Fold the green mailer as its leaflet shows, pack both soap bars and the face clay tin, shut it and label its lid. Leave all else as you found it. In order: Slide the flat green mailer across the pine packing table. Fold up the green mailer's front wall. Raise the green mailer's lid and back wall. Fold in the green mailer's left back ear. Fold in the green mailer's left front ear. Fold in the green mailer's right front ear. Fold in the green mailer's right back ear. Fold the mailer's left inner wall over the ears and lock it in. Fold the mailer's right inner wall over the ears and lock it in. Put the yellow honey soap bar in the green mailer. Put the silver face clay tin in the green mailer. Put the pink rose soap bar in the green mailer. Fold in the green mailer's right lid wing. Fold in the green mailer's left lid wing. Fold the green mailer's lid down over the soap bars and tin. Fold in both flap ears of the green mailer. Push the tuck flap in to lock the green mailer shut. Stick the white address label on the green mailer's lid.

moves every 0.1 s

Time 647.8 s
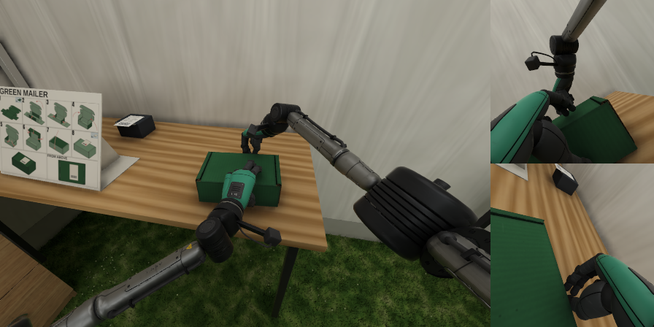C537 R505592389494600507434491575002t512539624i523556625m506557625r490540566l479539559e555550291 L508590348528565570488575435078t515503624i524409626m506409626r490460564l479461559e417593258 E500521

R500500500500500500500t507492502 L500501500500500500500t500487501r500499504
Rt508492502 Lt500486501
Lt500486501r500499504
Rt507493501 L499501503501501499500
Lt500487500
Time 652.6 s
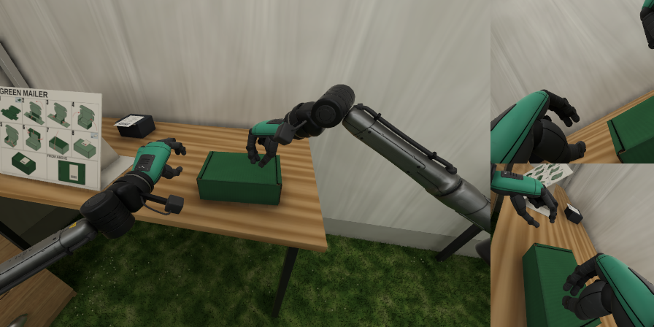C537 R509568345486598514428480567005t515537625i523556625m506557625r490540566l479539559e596559276 L456572353514561578496579439029t515477624i524434625m506433625r490459566l479461559e386573243 E500521

R500497483500499501500 Lt500498500i500499500m500500501r500501500l500500501
Lt500497500i500499500m500500501r500501500l500500501
Lt499507503i500494502m500495502r500500501
R500500501 Lt500501501
hold
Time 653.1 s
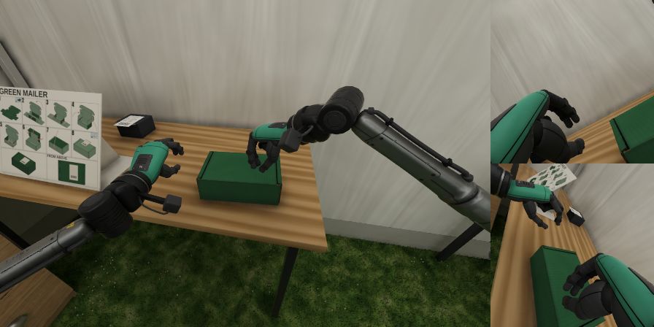C537 R509568340485598514428479566005t515537625i523556625m506557625r490540566l479539559e598559275 L455572353514561578496579439025t515474624i523433626m506434626r490460566l479461560e385572242 E500521

Lt500499500m500499500
B502499498
B508496494
B515493488
B522490482
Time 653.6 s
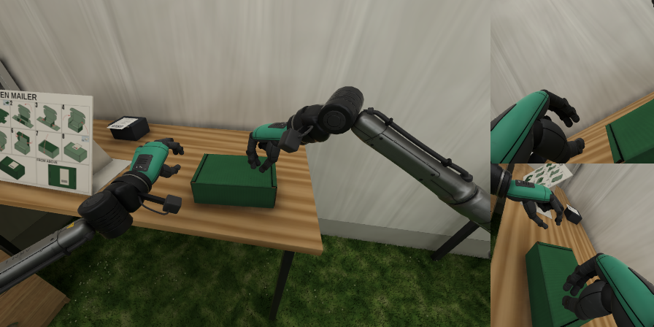C536 R509568340485598514428479566005t515537625i523556625m506557625r490540566l479539559e597560275 L455572353514561578496579439025t515473624i523433626m506433625r490460566l479461560e385573241 E500521

B528488478
B532485475
B534484472
B535483471
L501499500 B535484472
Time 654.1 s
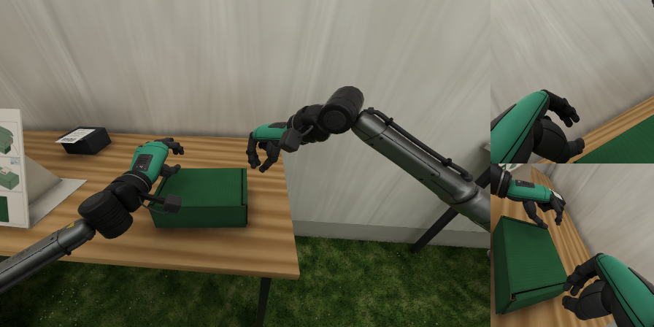C537 R509568340485598514428479566005t515537625i523556625m506557625r490540566l479539559e596559274 L455572353514561578496579439025t515473624i523433626m506433625r490460566l479461560e384572239 E500521

B533485474
B529487477
B523489481
B517492486
B510495491
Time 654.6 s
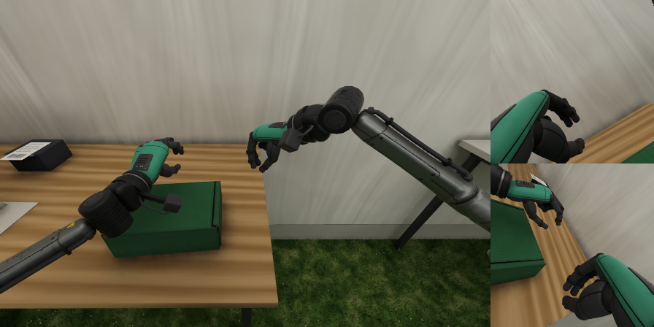C537 R509568340485598514428479566005t515537625i523556625m506557625r490540566l479539559e597559274 L455572353514561578496579439025t515473624i523433626m506433625r490460566l479461560e385572241 E500522

hold
hold
hold
hold
hold
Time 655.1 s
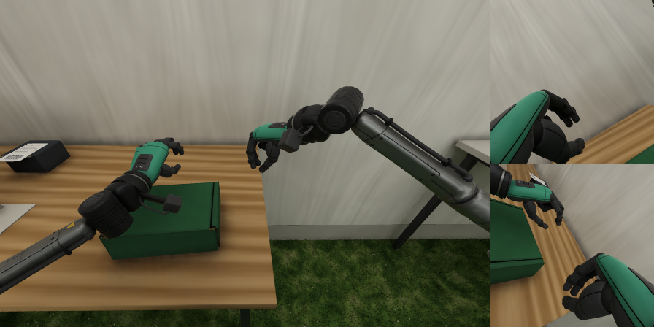C536 R509568340485598514428479566005t515537625i523556625m506557625r490540566l479539559e598559275 L455572353514561578496579439025t515473624i523433626m506433625r490460566l479461560e386573242 E500521

hold
hold
hold
B502500499
B508498496
B516496491
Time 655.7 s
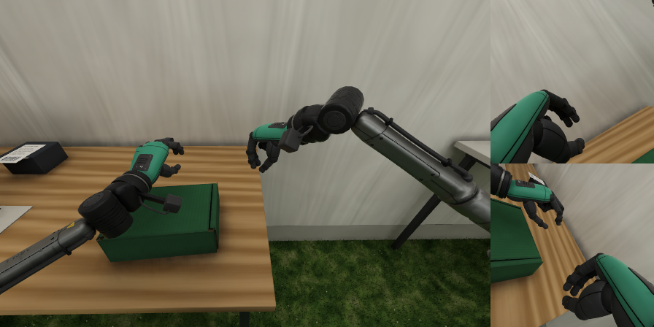C536 R509568341485598514428479566005t515537625i523556625m506557625r490540566l479539559e598560275 L455572354514561578497579439025t515473624i523433626m506433625r490460566l479461560e386573242 E500521

B523494487
B525494486
B521495488
B513497493
hold
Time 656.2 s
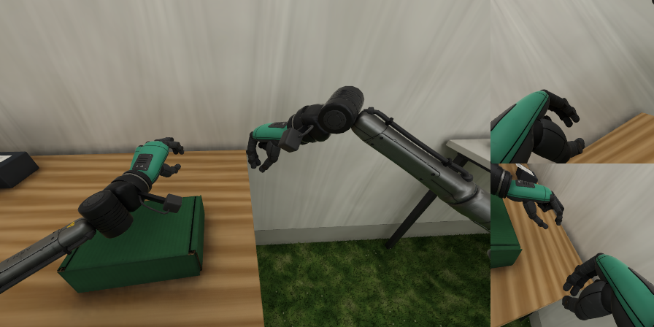C537 R509568340485598514428480566005t515537625i523556625m506557625r490540566l479539559e597559274 L455572353514561578496579438025t515473624i523433626m506433625r490460566l479461560e385572241 E500522

hold
hold
hold
hold
hold
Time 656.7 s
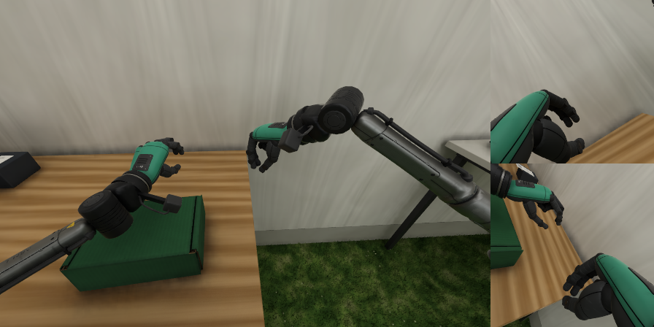C537 R509568340485598514428480566005t515537625i523556625m506557625r490540566l479539559e598559274 L455572353514561578496579439025t515473624i523433626m506433625r490460566l479461560e385572242 E500521

hold
hold
L487499498501497500500
L472499496501493501500
L459499494501490502500
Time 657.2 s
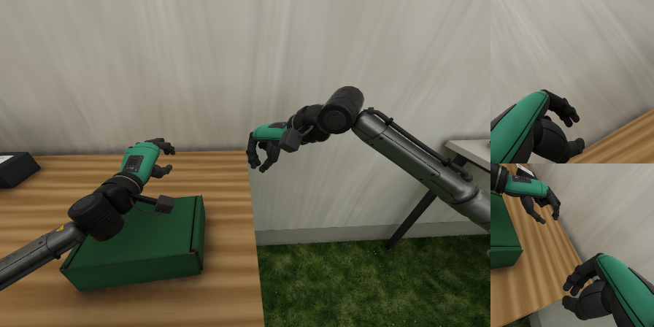C537 R509568340485598514428479566005t515537625i523556625m506557625r490540566l479539559e598559275 L447572352508561579500579439025t515473624i523433626m506433625r490460566l479461560e384571240 E500521

L452499493502488502500e483478479
L448499492502488501500
L447498492502487501500
L448499493502487502500
L447499493502487502500
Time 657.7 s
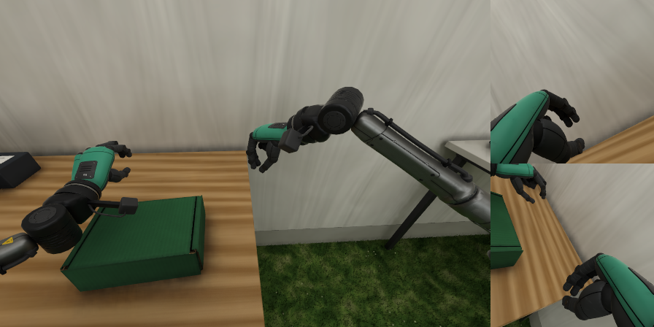C536 R509568340485598514428479566005t515537625i523556625m506557625r490540566l479539559e598559275 L419571349489557581511582444025t515473624i523433626m506433625r490460566l479461560e375557229 E500521

L447498493502487502500
L447498493502487502500
L447498493502487502500
L447499493502487502500
L447500494501487502500
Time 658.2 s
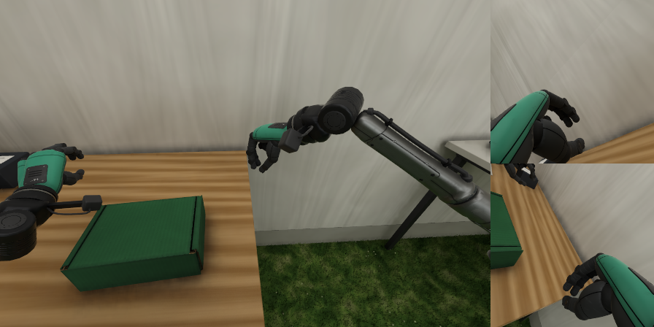C536 R509568340485598514428479566005t515537625i523556625m506557625r490540566l479539559e598559275 L391571345469554579520584450025t515473624i523433626m506433625r490460566l479461560e372535226 E500521

L447503495501487501500
L446504496502487501500
L446507496502487502500
L447507497502487502500
L448508497501488502500
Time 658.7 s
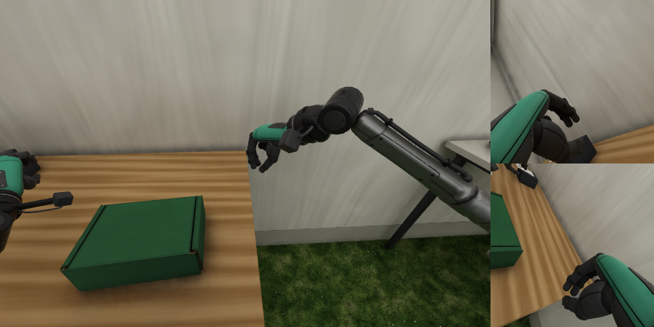C536 R509568340485598514428479566005t515537625i523556625m506557625r490540566l479539559e598559275 L362574343451550571528586459025t515473624i523433626m506433625r490460566l479461560e372532226 E500521

L448508497501488502500
L447508497502488501500
L447507497502488501500
L448507498502488502500
L449508499502489502500
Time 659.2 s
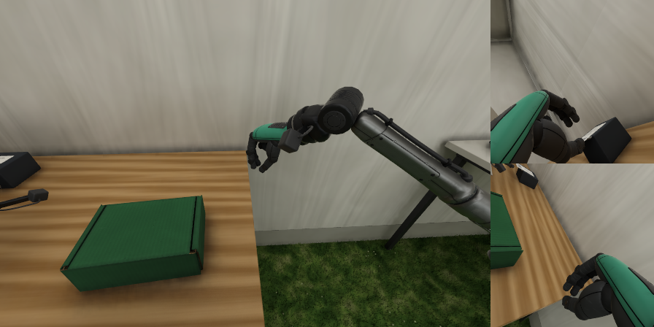C536 R509568340485598514428479566005t515537625i523556625m506557625r490540566l479539559e598559275 L334578342436547561534588468025t515473624i523433626m506433625r490460566l479461560e372543226 E500521

L451509500502490501500
L456510504501493501500
L462513508500496501500
L471513510500498501500
L480511509
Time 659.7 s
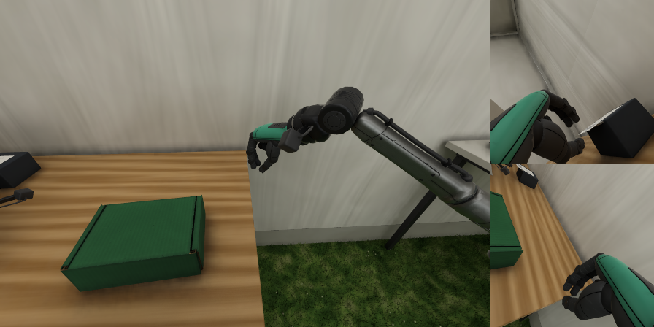C536 R509568340485598514428479566005t515537625i523556625m506557625r490540566l479539559e598559275 L313584345430545555536589472025t515473624i523433626m506433626r490460566l479461560e377561231 E500521

L490506506
hold
hold
hold
hold
hold
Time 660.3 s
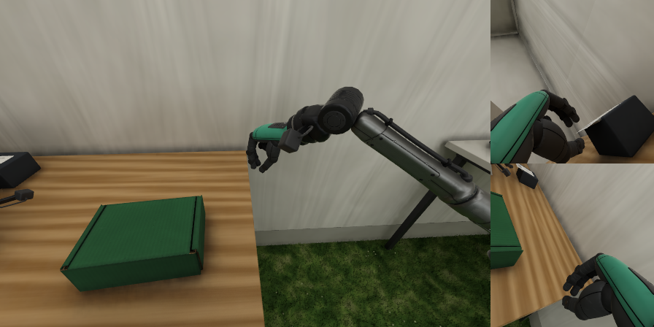C536 R509568340485598514428479566005t515537625i523556625m506557625r490540566l479539559e598559275 L312585346430545555535589472025t515473624i523433626m506433625r490460566l479461560e379564234 E500521

L496501503
L492504507
L490505510
L489505511
L488503511
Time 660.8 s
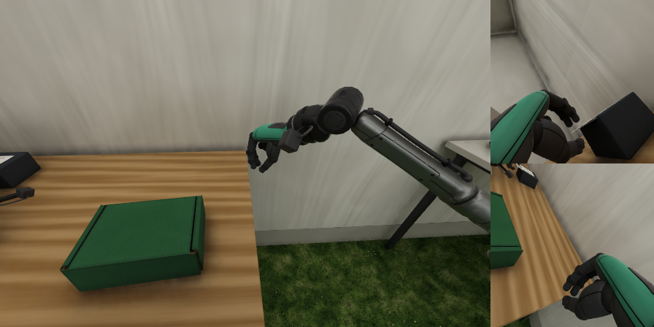C536 R509568340485598514428479566005t515537625i523556625m506557625r490540566l479539559e598559275 L307587351430545555535589472025t515473624i523433626m506433625r490460566l479461560e382567240 E500521

L488501510
L488500509
L488499509
L489500508
L492500507
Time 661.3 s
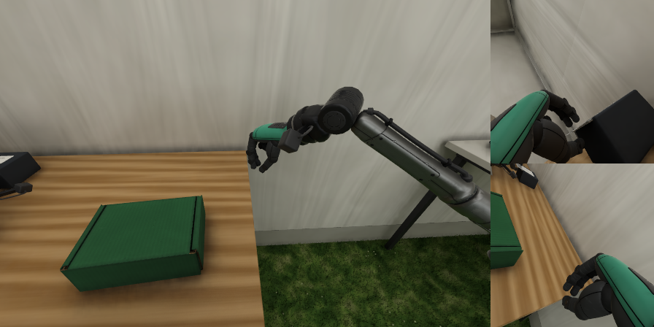C536 R509568340485598514428479566005t515537625i523556625m506557625r490540566l479539559e598559275 L301587356430545555535589472025t515473624i523433626m506433625r490460566l479461560e387567253 E500521

L496500504
L498499501
hold
L500499499
L501499500500500499500
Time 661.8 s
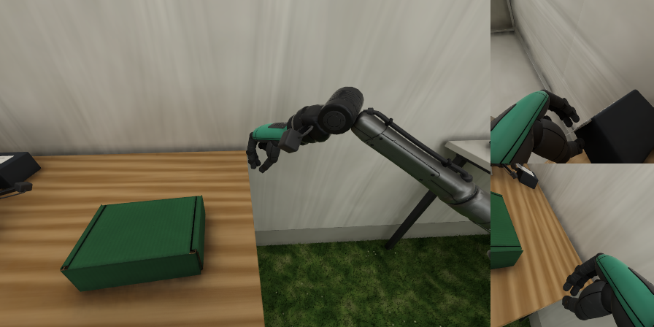C536 R509568340485598514428479566005t515537625i523556625m506557625r490540566l479539559e598559275 L300587356430545555535589472025t515473624i523433626m506433625r490460566l479461560e389566256 E500521

hold
hold
L500499499t500497500i500504500m500503500
L500498499t500494500i500506500m500505500
L500498499i500506500m500505500
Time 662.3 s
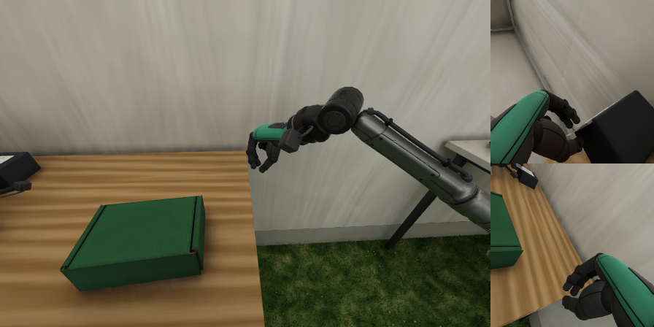C536 R509568340485598514428479566005t515537625i523556625m506557625r490540566l479539559e598559275 L300587356430545555536589472017t515470625i523438626m506437626r490460566l479461560e389566255 E500521

L500498499t500495500i500506500m500506500
Lt500495500i500506500m500506500
L500499499t500495500i500507500m500506500
Lt500495500i500507500m500506500
Lt500495500i500506500m500506500
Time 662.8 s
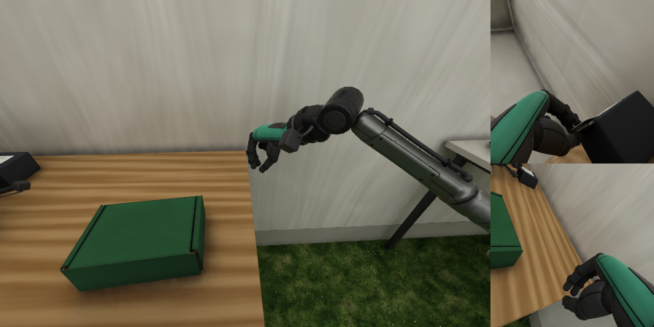C536 R509568340485598514428479566005t515537625i523556625m506557625r490540566l479539559e598559275 L300586356430545555536589472002t515463625i524446627m506446626r490460566l479461560e388566254 E500521

Lt500495500i500502499
Lt500496498i499506498m500502498
Lt501488495i499507497m499505496r500500498l500500498
Lt502483493i498510496m499508495r500500497l501500497
Lt502482493m499508496r500500497
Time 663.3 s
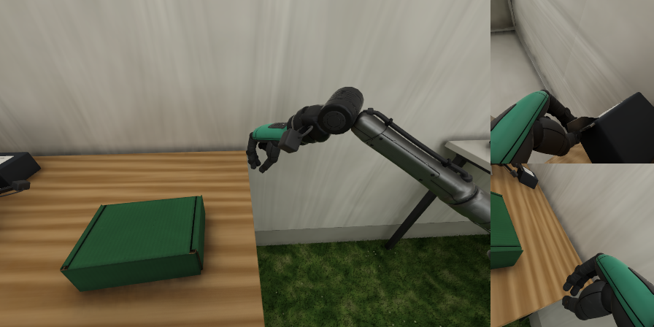C536 R509568340485598514428479566005t515537625i523556625m506557625r490540566l479539559e598559275 L300586356430545556535589472000t515461624i524449626m506447625r490460564l479461558e388566255 E500521

Lr500500497l501499497
Lt501484494r500500497
Lr500500497l500500498
Lr500500497l500500498
L501501498l500500498
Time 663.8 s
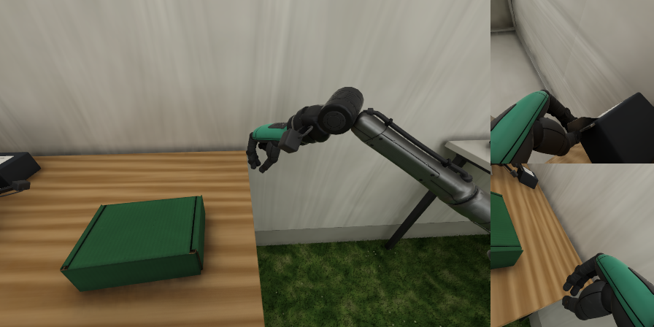C536 R509568340485598514428479566005t515537625i523556625m506557625r490540566l479539559e598559275 L300586356430545556535589473000t515461624i524449626m506447625r490460559l479460554e388566255 E500521

L501499496r500499497l500499498
L502496494
L503494492
L505491492r499499499l500499499
L506489493500500500500
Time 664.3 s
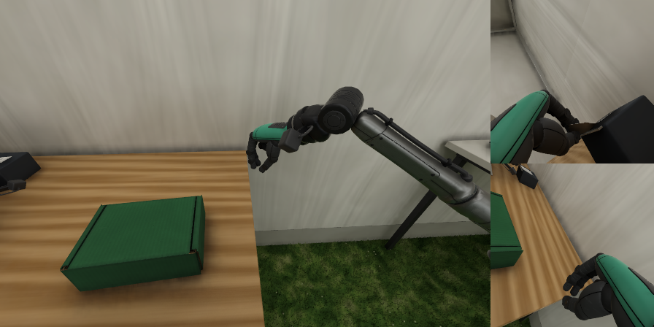C536 R509568340485598514428479566005t515537625i523556625m506557625r490540566l479539559e598560275 L302583353430545555536589472000t514460624i524452625m506447625r490459557l478459552e385567248 E500521

L509487497
L513484499t504484494i498504498m499509495r500498499
L515481500
L516481499e491490487
L517481499e491489488
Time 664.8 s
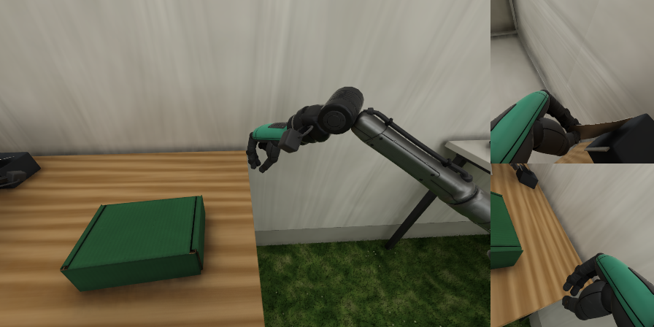C536 R509568340485598514428479566005t515537625i523556625m506557625r490540566l479539559e598559275 L309574352430545555536589472000t514460624i523452625m505448625r490457556l478458551e380564240 E500521

L519482498500501501500e491488486
L528481495501503502500
L537480492502505502500
L540481490503506502500
L536484491502506502500
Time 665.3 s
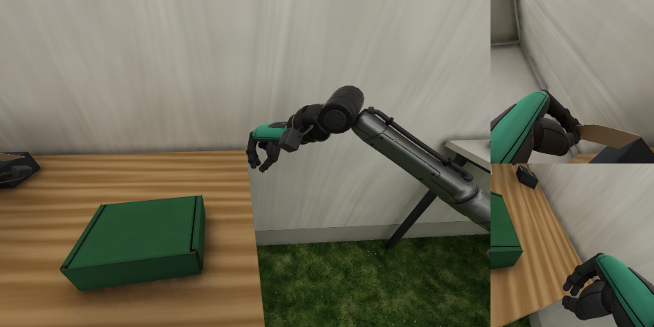C537 R509568340485598514428479566005t515537625i523556625m506557625r490540566l479539559e598559275 L326565349433541561531591472000t514460624i523452625m505448625r490457556l478458551e375553230 E500521

L523491495501504502500
hold
hold
hold
hold
hold
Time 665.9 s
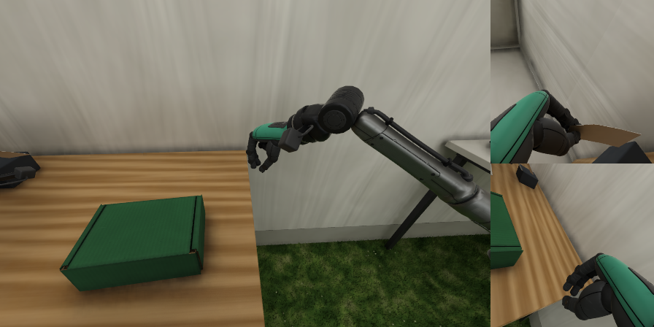C537 R509568340485598514428479566005t515537625i523556625m506557625r490540566l479539559e598559275 L329563348434540563529591472000t514460624i523452625m505448625r490457556l478458551e373548228 E500521

hold
L500499499
hold
hold
hold
L512499501
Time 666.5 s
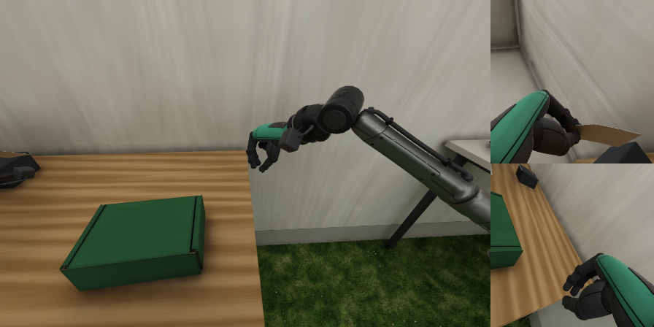C537 R509568340485598514428479566005t515537625i523556625m506557625r490540566l479539559e598559275 L329563348434540563529591472000t514460624i523452625m505448625r490457556l478458551e373548227 E500521

L525498502500500501500
L538497503501501501500
L546496503501501502500
L550496503
L550496503500501502500e504515506
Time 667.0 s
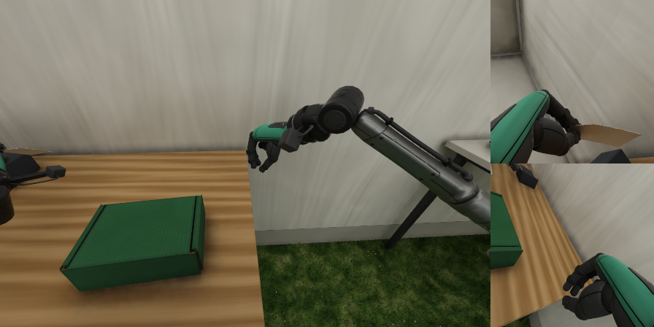C537 R509568340485598514428480566005t515537625i523556625m506557625r490540566l479539559e598559275 L349561349433538564527592473000t514460624i523452625m505448625r490457556l478458551e374552228 E500521

L550496504e505517508
L550496504501501502500
L550497503501501502500
L550496503501501502500
L549496503501501502500
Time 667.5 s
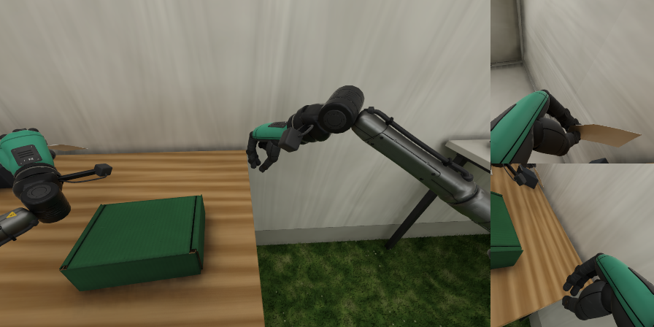C537 R509568340485598514428480566005t515537625i523556625m506557625r490540566l479539559e598559275 L376559351433536565524593473000t514460624i523452625m505448625r490457556l478458551e379564234 E500521

L548496504501501502500t505483493m500508496l500500499e515522517
L541496503500501502500
L532497502
L518500501500501500500
hold
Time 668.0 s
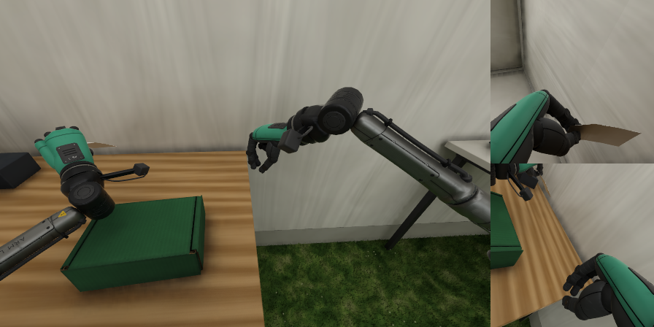C536 R509568340485598514428479566005t515537625i523556625m506557625r490540566l479539559e598560275 L394558352433534566521594473000t514460624i523452625m505448625r490457556l478458551e385573241 E500521

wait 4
L500500500
hold
L500500500
hold
hold
B496499504
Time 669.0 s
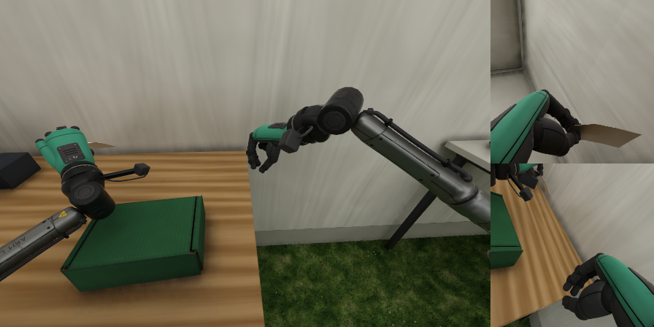C536 R509568340485598514428479566005t515537625i523556625m506557625r490540566l479539559e598560275 L394558352433534566521594473000t514460624i523452625m505448625r490457556l478458551e385573241 E500521

B485496515
B470492531
B456488545
B448485553
B446484555
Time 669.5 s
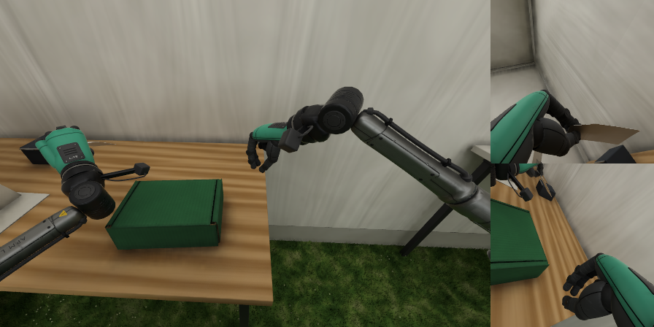C536 R509568340485598514428480566005t515537625i523556625m506557625r490540566l479539559e598559275 L394558352433534566521594473000t514460624i523452625m505448625r490457556l478458551e386573241 E500522

B452486550
B462489540
Li500503498 B477493525
hold
hold
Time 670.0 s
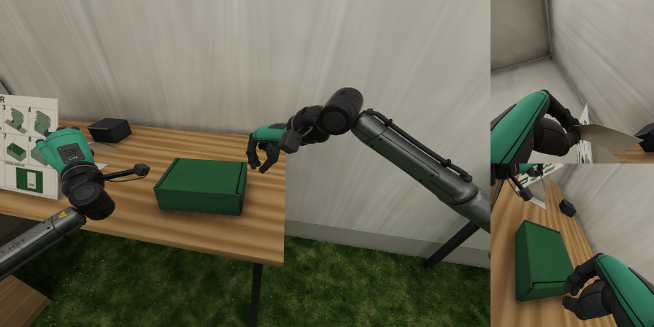C536 R509568341485598515428479566005t515537625i523556625m506557625r490540566l479539559e598560276 L394558353433534567521594474000t514460624i523452625m505448625r490457556l478458551e385573243 E500521

hold
hold
hold
hold
hold
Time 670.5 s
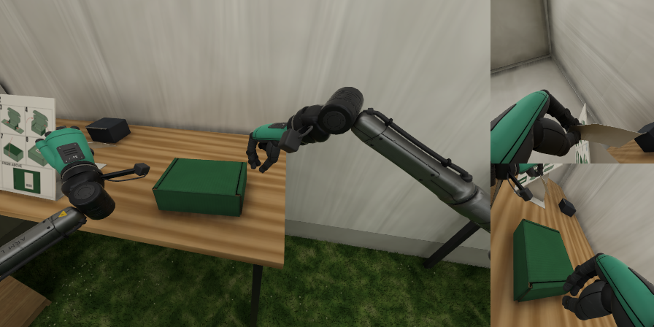C536 R509568341485598514428479566005t515537625i523556625m506557625r490540566l479539559e598560275 L394558352433534566521594473000t514460624i524452625m505448625r490457556l478458551e385573242 E500521

hold
hold
hold
R499499503500498500500 L514500498
R498499508499496499500 L529501498500500501500
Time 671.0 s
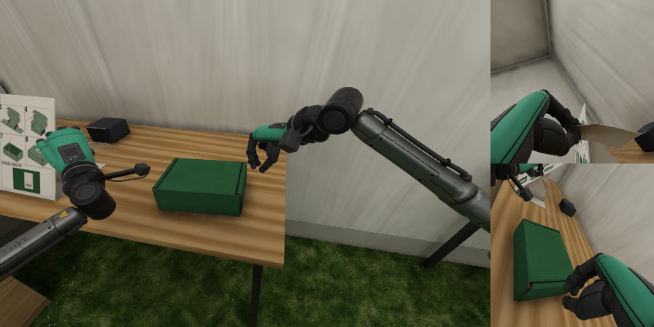C536 R509568341485598514427479566005t515537625i523556625m506557625r490540566l479539559e597560275 L396558352433534566521594473000t514460624i524452625m505448625r490457556l478458551e386574242 E500521

R497499512499494499500 L543502497500501502500
R497499514499493498500 L550503497501501502500
R497498514499492498500 L554503496e527519520
R497498515499492498500 L555503496501501501500e529517521
R497498515499493499500 L555502495501501502500e530516520
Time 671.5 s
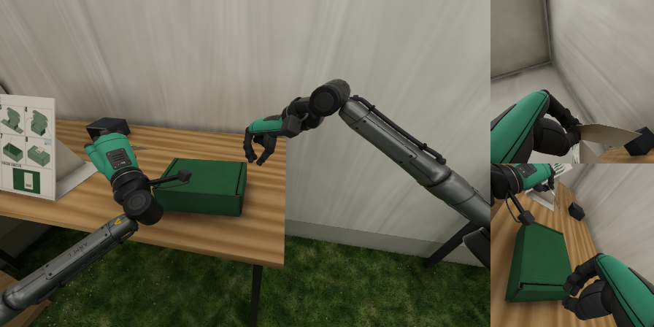C536 R507568348486599510419483556005t515537625i523556625m506557625r490540566l479539559e591557280 L422560350433531568518595474000t514460624i524452625m505448625r490457556l478458551e399584251 E500521

R496499514499493499500 L555503495500501502500e533516520
R496498515500493498500 L555503496500501502500e535513519
R496498515500492498500 L555503496e537511518
R497497515499492498500 L555502496501501502500e538509517
R497498514499493498500 L554503496e539508516
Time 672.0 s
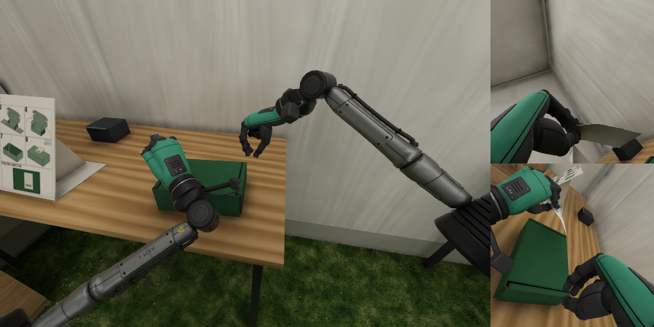C536 R505567356488599506411486545005t515537625i523556625m506557625r490540566l479539559e583554285 L451561348433529569515596474000t514460624i524452625m505448625r490457556l478458551e418591261 E500521

R496498515499493499500 L554503496501501502500e540505514
R496499514499493499500 L553503496e540503512
R497498512500494498500 L546502496500501501500e535501510
R498499509500495498500 L536502497500501501500
R499499505 L520500498
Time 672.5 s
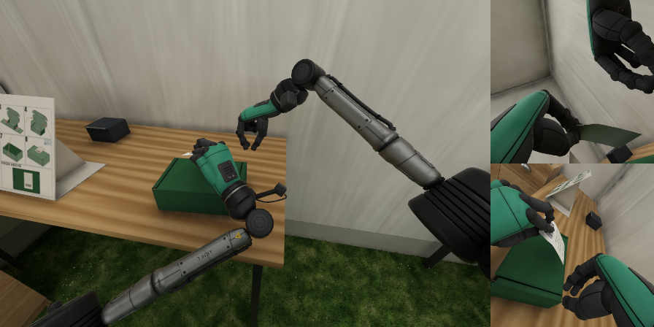C536 R504566362490599504407489535005t515537625i523556625m506557625r490540566l479539559e573549289 L474562346433527569512596475000t514460624i524452625m505448625r490457556l478458551e437592267 E500521

R499499502500499500500
hold
hold
L498505501500501500500
L498510502500502500500t505482493i498504498
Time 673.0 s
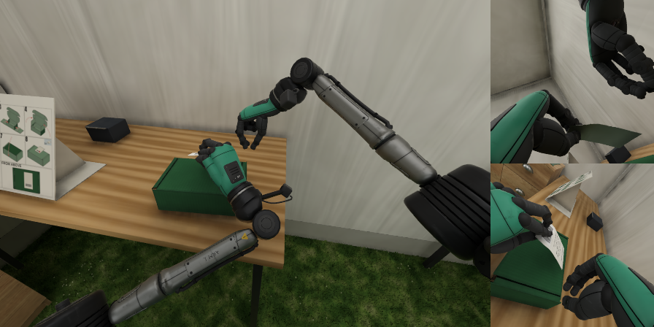C536 R503566363490599504406489533005t515537625i523556625m506557625r490540566l479539559e572548289 L478563346434526570512596475000t514460624i524452625m505448625r490457556l478458551e438592267 E500521

R497501500 L497513502500502500500
R491502500 L496513502500502500500
R476506501 L496513502
R462510502 L498513501500501500500
R454513502 L499512501
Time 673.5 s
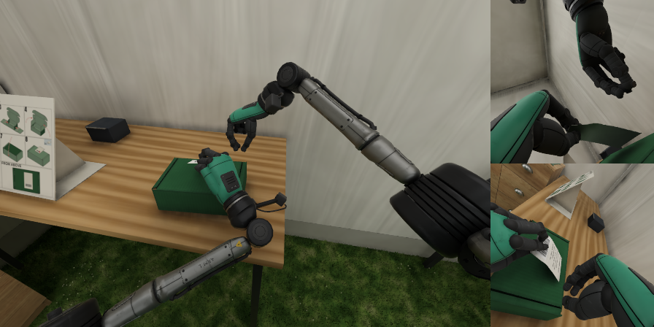C536 R494569364490599503406490533005t515537625i523556625m506557625r490540566l479539559e566548291 L476570347436526572511596475000t514460624i523451625m505448625r490457556l478458551e435594265 E500521

R455513502 L499511500
R463513501 L500510500
R472513500 L501510499
R480513500 L501506500
R485512501 L500503500
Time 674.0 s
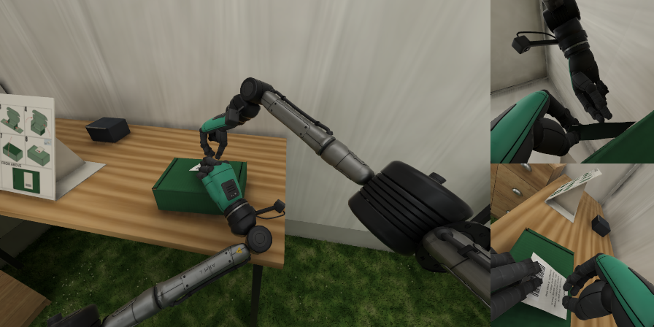C536 R477576365490599503406490533005t515537625i523556625m506557625r490540566l479539559e552548291 L476575347436526572511596475000t514460624i523451625m505448625r490457556l478458551e436595263 E500521

R492512500
R497511500
R500510500
R501509500
hold
